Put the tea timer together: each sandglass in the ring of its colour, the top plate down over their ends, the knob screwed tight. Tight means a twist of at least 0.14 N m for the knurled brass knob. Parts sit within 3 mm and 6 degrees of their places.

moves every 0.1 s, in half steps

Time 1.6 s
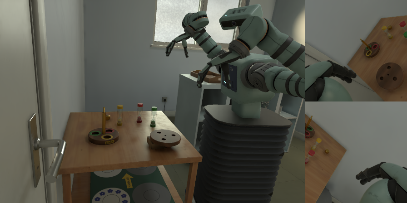C516 R534518524500600500400500493081t513490603i518589604m503590605e557472601 L554532417500600500600500507080t513510603i518411604m503410605e637525396

R502498504 L503496502
B501503500
B503510500
R501496498 B506520501
B508529501
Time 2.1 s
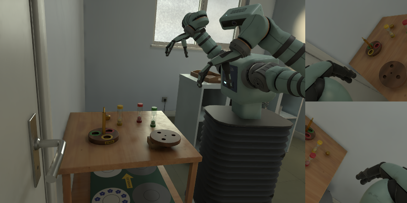C516 R533518519500600500400500493081t513490603i518589604m503590605e556472596 L553531412500600500600500507080t513510603i518411604m503410605e636525392

B511538501
L501502491 B513546501
B515553501
B516558502
B517561502
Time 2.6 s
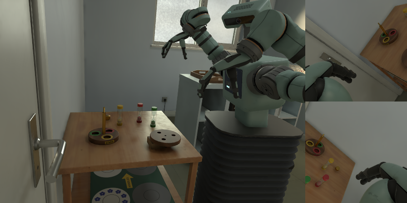C516 R527518488500600500400500492081t513490603i518589604m503590605e550472569 L547532382500600500600500508080t513510603i518411604m503410605e631525365

R503498499 B518563502
B518564501
B518563501
B517560502
B516555502
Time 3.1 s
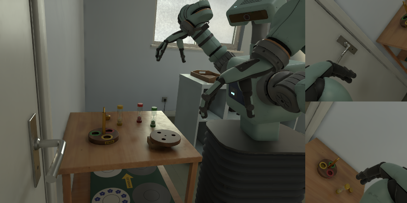C516 R520518452500600500400500492081t513490603i518589604m503590605e543472533 L541533345500600501600500508080t513510603i518411604m503410605e625525329

B514550501
B512544501
B510535501
B508526501
B505517501
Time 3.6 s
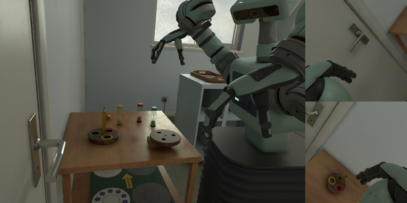C516 R516518431500600500400500491081t513490603i518589604m503590605e538472511 L537533325500600501600500509080t513510603i518411604m503410605e621525307

hold
hold
hold
hold
hold
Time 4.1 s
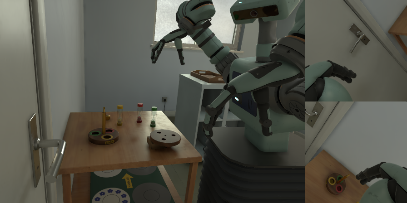C516 R516518431500600500400500491081t513490603i518589604m503590605e537472508 L538532325500600500600500509080t513510603i518411604m503410605e621525305

hold
hold
hold
hold
R502498504
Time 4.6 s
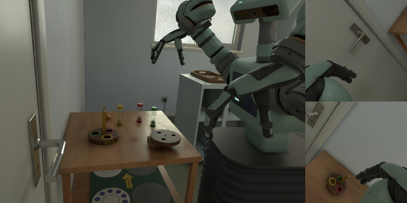C516 R516518431500600500400500491081t513490603i518589604m503590605e537472508 L538532325500600500600500509080t513510603i518411604m503410605e621525305

R505502499498500496500
R512508495493500489500e494508503
R518514492487502483500e495508509
R527518490480504474500e490514513
R535520488475506464500e486520515
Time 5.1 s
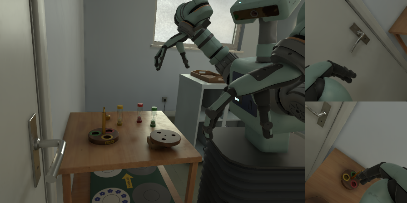C516 R521522428517598488402516492081t513490603i518589604m503590605e536474510 L538532324500600500600500509080t513510603i518411604m503410605e621525305

R545520482468508456500e485524521
R554516478463514448500e483530525
R559506474458520436500e483534529
R564494470455526427500e484538532
R561476471453534417500e484542535
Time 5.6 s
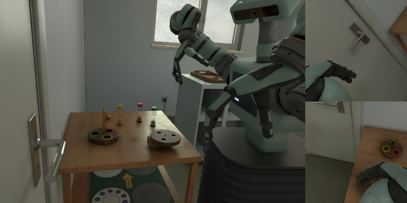C516 R538523419559562449425566494081t513490603i518589604m503590605e532482517 L538532324500600500600500509080t513510603i518411604m503410605e621526305

R552456470452542407500e485546538
R534438474453548398500e487548541
R511424481456554389500e489554542
R483418490460560379500e494554543
R449422500465564370500e499552546
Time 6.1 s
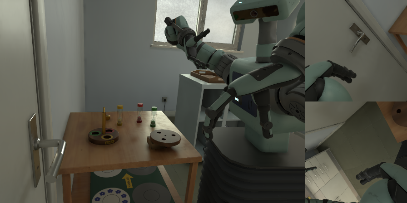C516 R539502411536473411512596476081t513490603i518589604m503590605e529494528 L538532324500600500600500509080t513510603i518411604m503410605e621526305

R417434514469566366500e503550546
R394460531472566361500e505556542
R380492546476566359500
R375526559481566359500
R385560570483564363500
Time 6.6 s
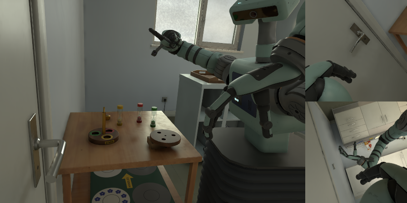C516 R505500422433478429568519430081t513490603i518589604m503590605e532507540 L537532325500600500600500509080t513510603i518411604m503410605e621526305

R404588581486564366500e519544539
R429610586490562371500e522540538
R456622588493560378500e524530535
R482626587497558387500e524524530
R507620583500554398500e523524528
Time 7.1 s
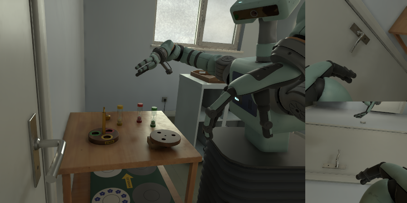C516 R491534447429566473503464407081t513490603i518589604m503590605e538516550 L538532325500600500600500509080t513510603i518411604m503410605e621526305

R527608576503548407500e523520525
R540594570506542418500e521514519
R548578561509538429500e518510517
R549564552510532439500e514510515
R545548542508526451500e510508506
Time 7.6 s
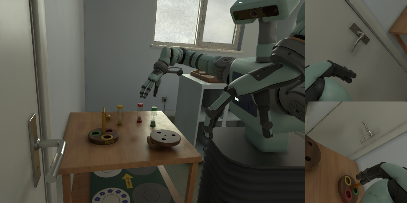C516 R503559464483598495450487414081t513490603i518589604m503590605e544521556 L538532325500600500600500509080t513510603i518411604m503410605e621526305

R539532532508520463500e509504508
R531522523506514474500e506504506
R518510513505508484500e501504503
R508502507
hold
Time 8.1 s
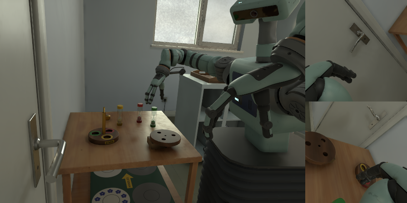C516 R509563469500600500441500419081t513490603i518589604m503590605e546521558 L538532325500600500600500509080t513510603i518411604m503410605e621526305

hold
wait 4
R503496502
R503494502
hold
hold
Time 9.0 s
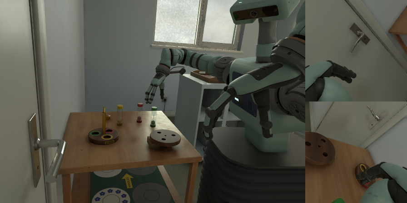C516 R509563469500600500441500419081t513490603i518589604m503590605e546521558 L538532325500600500600500509080t513510603i518411604m503410605e621526305

R502502501t500501501i500499501m500498500
R503504502t500505501i500495501m500495500
R503506502t500504501
R503506502t500508501i500496500m500495500
R503504502i500500499m500495500
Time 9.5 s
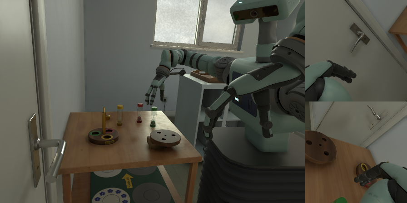C516 R510565469500600500441500419076t513494604i518581607m503585605e546522558 L538532325500600500600500509080t513510603i518411604m503410605e621526305

R502504501t500506500i500502499m500495500
R502506501t500504500m500495500
R503506502t500504500i500503498m500495500
R503504502t500505500i500503498m500495500
R503504502i500508498m500495500
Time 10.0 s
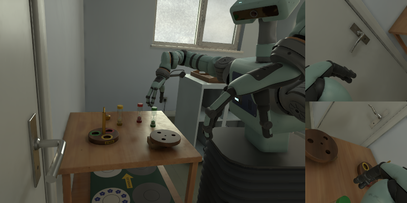C516 R510567469500600500441500419064t513502605i517579607m504577605e546523558 L538532325500600500600500509080t513510603i518411604m503410605e621526305

R503506502t500504500m500495500
R503506502t500504500m500495500
R502504501t500504500m500495500
R502504501t500504500m500495500
R503506502t500504500m500495500
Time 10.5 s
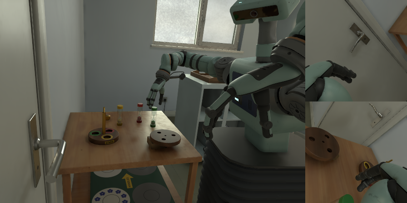C516 R510569469500600500441500419058t513508605i517587605m504570605e546524558 L538532325500600500600500509080t513510603i518411604m503410605e621526305

R503506502t500504500m500495500
R502504501t500504500m500495500
R502504501m500495500
R502504501t500503500m500495500
R502506501t500503500m500495500
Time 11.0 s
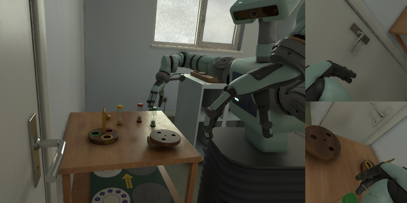C516 R510571469500600500441500419050t513513605i517587605m504563605e546525558 L538532325500600500600500509080t513510603i518411604m503410605e621526305

R501506503m500495500
R501504503t500503500m500495500
Rt500503500m500495500
Rm500495500
Rt500503500m500495500
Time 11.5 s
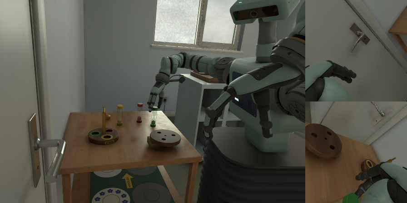C516 R510572469500600500441500419042t513516605i517587605m504555605e546526558 L538532325500600500600500509080t513510603i518411604m503410605e621526305

Rt500503500m500495500
Rt499503500m500495500
Rt499500500m500497500
Rt500504499i500497501m500499499
Rt501509498i500493502m500498498
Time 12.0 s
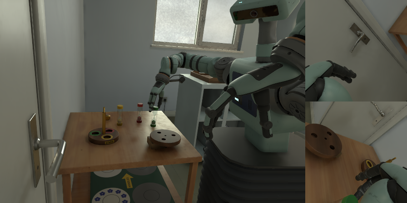C516 R510572469500600500441500419038t513518605i517586605m504552606e546526558 L538532325500600500600500509080t513510603i518411604m503410605e621526305

Rt501514497i500491503m500496498
Rt501511498m500495498
Rt500509498i500495501m500493497
Rt499508498i500498500m500491496
hold
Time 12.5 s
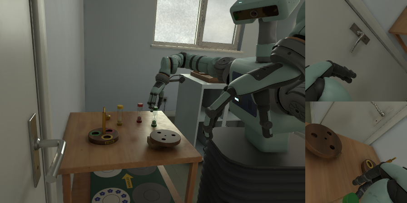C516 R510572469500600500441500419029t515523604i517574608m503553606e546526558 L538532325500600500600500509080t513510603i518411604m503410605e621526305

hold
hold
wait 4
Rt497508498i500503499m501490496
hold
hold
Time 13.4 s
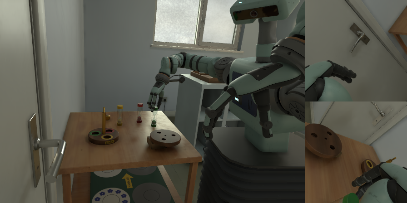C516 R510572469500600500441500419027t514523604i517572608m503553606e546526558 L538532325500600500600500509080t513510603i518411604m503410605e621526305

hold
hold
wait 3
Rt499504499i500502500m501495498
Rt501500500i500501500m500499500
Rt500499500m500501500
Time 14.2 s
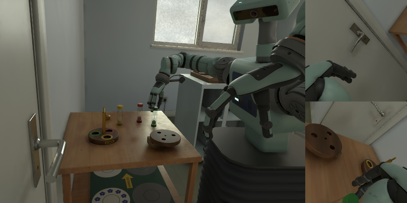C516 R510572469500600500441500419029t514521604i517573608m503554606e546526558 L538532325500600500600500509080t513510603i518411604m503410605e621526305

Rt500499500i500501500m500502500
Rt499498500m500502500
Rt499497500m500503500
hold
Rt500494500i500506499m500505499
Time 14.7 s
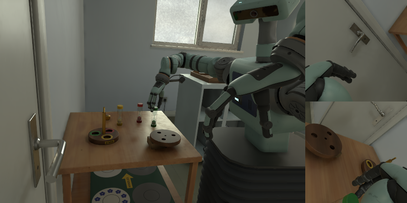C516 R510572469500600500441500419035t513518604i517573608m503557606e546526558 L538532325500600500600500509080t513510603i518411604m503410605e621526305

Rt500492500i500509498m500509499
Ri500509498m501511499
Rt499495500
hold
Ri501502498
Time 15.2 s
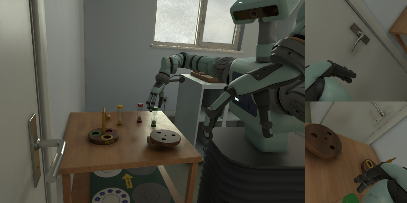C516 R510572469500600500441500419052t513511604i517581607m503569605e546526558 L538532325500600500600500509080t513510603i518411604m503410605e621526305

hold
Ri501499499
Ri500497499
Ri500495500
Ri500495500
hold
Ri500493500
Ri500493500
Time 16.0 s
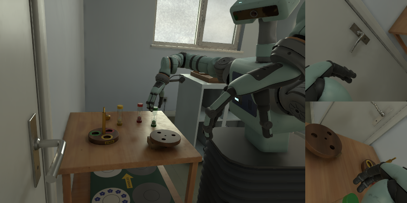C516 R510572469500600500441500419049t512510604i518575605m503569605e546526558 L538532325500600500600500509080t513510603i518411604m503410605e621526305

Ri500493500
hold
hold
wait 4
R505498503t500504500i500496500m500496500
R507498504498500499500t500505500i500495500m500495500
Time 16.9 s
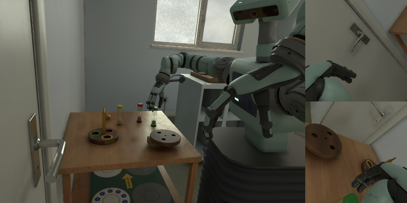C516 R510572469500600500441500419045t512511604i518567605m503568605e547526559 L537532325500600500600500509080t513510603i518411604m503410605e621526305

R507498504i500495500
Rt500504500i500495500m500495500
Rt500504500i500495500m500496500
Ri500495500m500496500
Rt500504500i500495500m500496500
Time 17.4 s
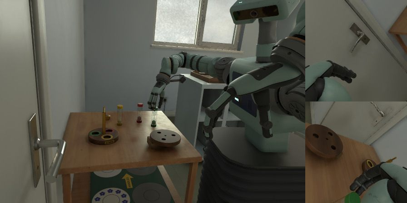C516 R511572470500600500441500419031t513517604i518559605m504561605e547526559 L538532325500600500600500509080t513510603i518411604m503410605e621526305

Rt500504500i500495500m500496500
Rt500504500i500495500m500496500
Rt500504500i500495500m500496500
Rt500504500i500495500m500496500
Rt500504500i500494500m500496500
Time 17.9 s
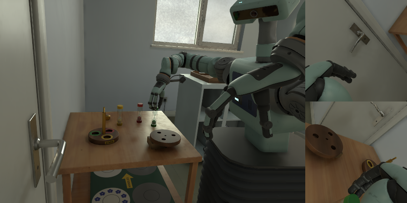C516 R511572470500600500441500419020t513522604i518552606m504556605e547526559 L538532325500600500600500509080t513510603i518411604m503410605e621526305

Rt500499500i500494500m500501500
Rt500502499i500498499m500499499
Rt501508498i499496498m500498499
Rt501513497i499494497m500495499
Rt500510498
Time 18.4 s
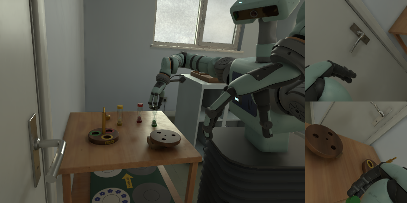C516 R511572470500600500441500419013t513525604i517547604m503555605e547526559 L538532325500600500600500509080t513510603i518411604m503410605e621526305

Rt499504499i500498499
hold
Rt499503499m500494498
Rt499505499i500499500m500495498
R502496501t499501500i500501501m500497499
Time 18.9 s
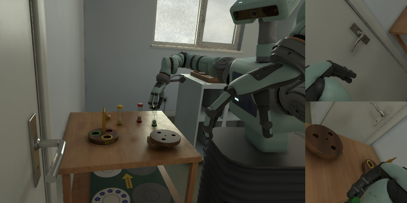C516 R511572470500600500441500419011t513526604i517544603m503554605e547526559 L538532325500600500600500509080t513510603i518411604m503410605e621526305

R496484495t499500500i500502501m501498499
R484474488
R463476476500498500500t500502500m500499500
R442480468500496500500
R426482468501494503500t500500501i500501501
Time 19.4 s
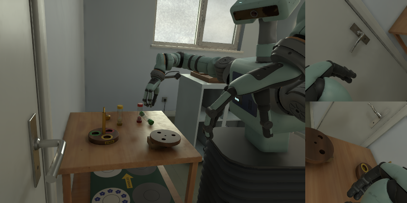C516 R503568465501600500443500418010t513527604i517546604m503552605e540526553 L538532325500600500600500509080t513510603i518411604m503410605e621526305

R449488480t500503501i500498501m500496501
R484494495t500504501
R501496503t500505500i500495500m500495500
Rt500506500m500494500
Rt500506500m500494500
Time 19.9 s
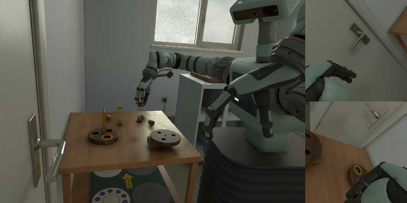C516 R496566462500600500444500417001t513532605i517543605m503547605e536527550 L538532325500600500600500509080t513510603i518411604m503410605e621526305

Rt500505500m500495500
R501494503t500502500i501500500m500501500
R500486512500504500500t500493500i501507501m500509500
R500480521500512500500t500482500i500516501m500520500
R499482525500520500500t500477499i500522500m500521500
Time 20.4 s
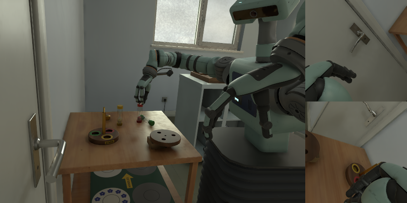C516 R495564464500600500441500420009t513529605i518549606m503551606e538525551 L537532325500600500600500509080t513510603i518411604m503410605e621526305

R500488528500526500500i499520499m500517500
R498492531500530500500
R496496535500534500500
R498498536500536500500
R498500536500534500500
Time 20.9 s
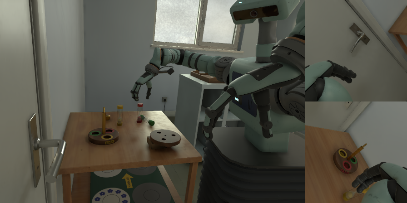C516 R494563472500600500420500441045t513511604i517568605m503568606e542521555 L537532325500600500600500509080t513510603i518411604m503410605e621526305

R498502531500530500500
R499506525500524500500
R500510521500518500500
R501510514500512500500
R500504507
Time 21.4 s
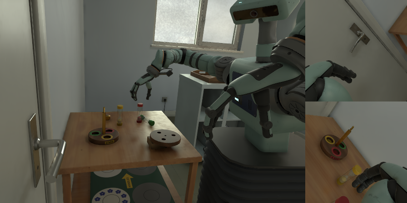C516 R493566479500600500409500459046t513510604i517569605m503568606e545521557 L538532325500600500600500509080t513510603i518411604m503410605e621526305

hold
R502498501
hold
R503500499t500505500i500496500m500495499
R501510498t500506500i500495500m500494499
R498520499
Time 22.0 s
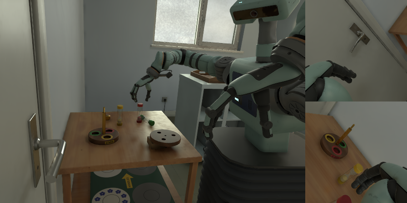C516 R493568478500600500409500459038t513514604i517565605m503564605e545522557 L538532325500600500600500509080t513510603i518411604m503410605e621526305

R498524499t500504500i500495500m500495500
R500522500502502501500t500504500i500495500m500496500
R502518501i500495500m500496500
R502510501500500500500t500503500i500495500m500496500
R502502501t500504500i500495500m500496500
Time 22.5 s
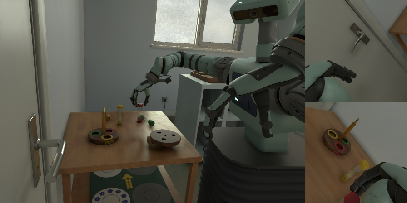C516 R493573478500600500409500460027t513519604i517558605m503558605e544525556 L538532325500600500600500509080t513510603i518411604m503410605e621526305

Ri500495500m500496500
Rt500504500i500494500m500496500
Rt500504500i501494500m500496500
Rt500499500i501494500m500501500
Rt500503499i500498499m500499500
